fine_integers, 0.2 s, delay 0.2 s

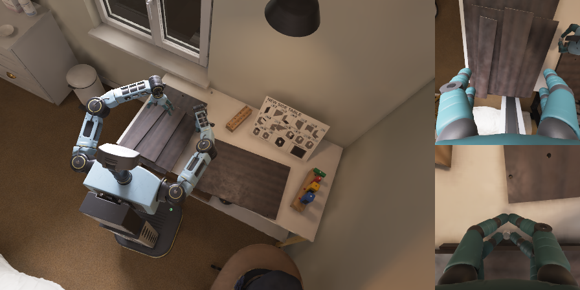R 596 -205 799, -2 -17 -99, -99 14 -1, 0, tips 19 -5 131, 19 8 131, -19 12 131, -19 -15 131. L 533 42 1032, 0 0 -100, 0 -100 0, 112, tips 19 66 131, 19 -66 131, -19 -66 131, -19 66 131. Base. Camera -207 -418 2448, 41 5 -91, 31 -95 8
59565,-20489,79923,19788,-22690,1764,0,1857,-484,13061,1857,815,13056,-1857,1156,13068,-1857,-1533,13081,53265,4218,103156,-31401,-16,47,11170,1857,6610,13104,1857,-6608,13104,-1857,-6609,13104,-1857,6613,13102,0,0,0

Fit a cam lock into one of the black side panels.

59509,-20513,81796,19770,-22673,1729,3,1857,-147,12976,1857,427,12899,-1857,705,12904,-1857,-1151,12896,53262,4232,103160,-31394,-16,24,11170,1857,6610,13104,1857,-6608,13104,-1857,-6609,13104,-1857,6613,13102,1,3,3
